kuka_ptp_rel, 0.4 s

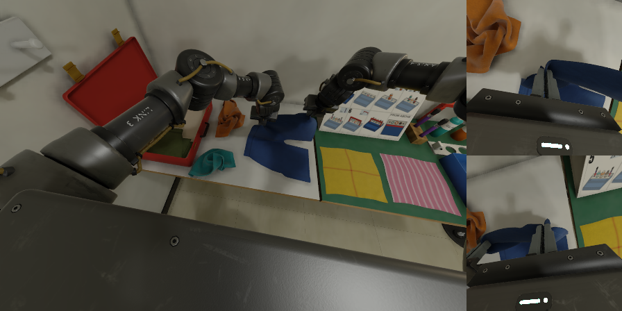R joints 98 27 -113 84 -56 -15 -33, 693 -231 1009, 47 0 -88, 0 -100 0, 4. L joints 89 -12 -119 53 -55 -11 -21, 685 -29 934, 48 0 -88, -1 -100 0, 4. Torso joints 814. Base. Head 10 58. Camera 119 11 1495, 52 9 -85, 17 -98 0

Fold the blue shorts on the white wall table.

R: PTP_REL {A1 0.29, A2 4.69, A3 0.34, A4 16.16, A5 -2.71, A6 -10.19, A7 9.27}
R: GRIP(1.6)
L: PTP_REL {A1 0.76, A2 2.56, A3 1.22, A4 11.85, A5 -1.88, A6 -8.92, A7 7.51}
L: GRIP(2.3)
SET_torso({t1 -0.9})
